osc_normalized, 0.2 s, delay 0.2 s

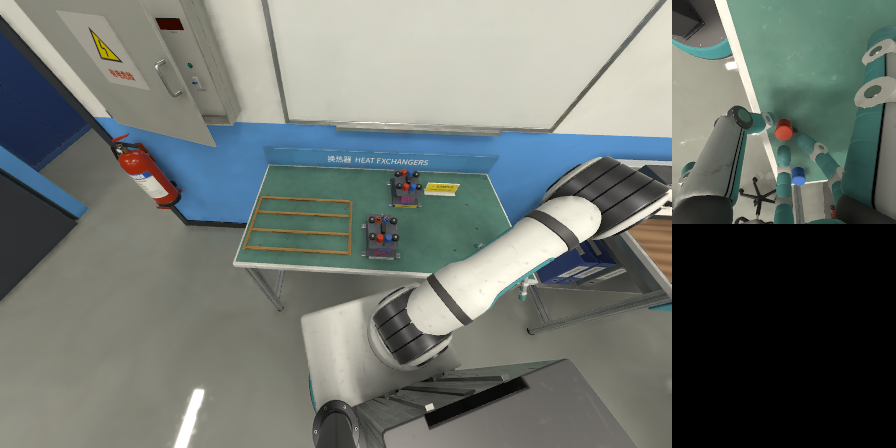R 181 -550 26, 0 0 -100, 10 -99 0, 35, tips 0 -26 147, 113 -37 129, 15 21 147, -15 21 147, -113 -36 129. Base. Camera 10 163 829, 56 -16 -82, -27 -96 0

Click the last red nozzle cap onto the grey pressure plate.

[0.000, 0.000, -0.013, 0.000, 0.000, 0.000, 0.70, 0.000, 0.019, 0.000, 0.000, 0.000, 0.000, -0.012, -0.019, 0.000, 0.013, -0.013, 0.000, 0.000, 0.000, 0.000, 0.000, 0.000, 0.000]
